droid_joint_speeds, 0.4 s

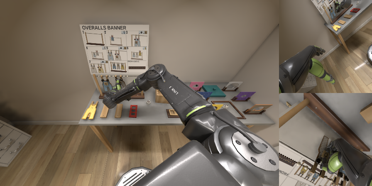R joints 89 15 -123 81 19 -86 -57, 654 -185 144, 81 -45 38, 32 -19 -93, 11, tips 18 29 106, 17 66 107, 6 45 63, -10 43 56, -22 42 51. L joints 137 107 -108 104 106 -89 -32, 327 484 239, 0 -1 -100, -81 58 -1, 96, tips 15 12 123, 21 -106 124, 4 -106 125, -13 -107 122, -28 -104 102. Torso joints 440. Base. Head -30 44. Camera 93 -37 563, 63 -36 -69, -49 -87 0

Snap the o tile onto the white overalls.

[0.00, 0.01, 0.01, -0.06, 0.00, 0.07, -0.03, 1.00, 0.000, 0.000, 0.000, 0.000, 0.000, 0.000, 0.000, 0.000, 0.000, 0.000, 0.000, 0.000, 0.000, 0.000, 0.000, 0.00, -0.01, -0.01, 0.00, 0.00, 0.01, 0.01, 0.00, 0.000, 0.000, 0.000, 0.000, 0.000, 0.000, 0.000, 0.000, 0.000, 0.000, 0.000, 0.000, 0.000, 0.000, 0.000, 0.000, -0.001, 0.000, 0.001, 0.00, 0.00]
